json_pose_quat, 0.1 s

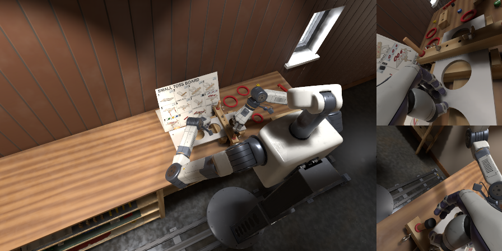R 341 -25 208, 2 0 -100, -36 93 -1, 32, tips 15 25 124, 23 71 125, 6 72 125, -10 40 66, -22 39 60. L 481 116 78, 6 -9 -99, -49 86 -11, 13, tips 15 -33 124, 21 -61 126, 4 -61 125, -13 -62 122, -27 -64 109. Base. Camera -200 616 1362, 48 -27 -84, -40 -91 6
{"right": {"position": [0.341, -0.025, 0.208], "rotation": [0.009, -0.186, 0.983, -0.002], "gripper": 0.032, "thumb": [0.015, 0.025, 0.124], "index": [0.023, 0.071, 0.125], "middle": [0.006, 0.072, 0.125], "ring": [-0.010, 0.040, 0.066], "little": [-0.022, 0.039, 0.060]}, "left": {"position": [0.481, 0.116, 0.078], "rotation": [0.017, -0.257, 0.965, -0.053], "gripper": 0.013, "thumb": [0.015, -0.033, 0.124], "index": [0.021, -0.061, 0.126], "middle": [0.004, -0.061, 0.125], "ring": [-0.013, -0.062, 0.122], "little": [-0.027, -0.064, 0.109]}, "base": [0.000, 0.000, 0.000]}

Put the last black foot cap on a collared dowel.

{"right": {"position": [0.365, -0.083, 0.208], "rotation": [0.007, -0.056, 0.998, 0.001], "gripper": 0.033, "thumb": [0.015, 0.023, 0.124], "middle": [0.006, 0.071, 0.125], "little": [-0.021, 0.039, 0.059]}, "left": {"position": [0.479, 0.112, 0.072], "rotation": [0.013, -0.257, 0.965, -0.053], "gripper": 0.011, "thumb": [0.020, -0.035, 0.124], "index": [0.021, -0.061, 0.125], "middle": [0.004, -0.061, 0.124]}}
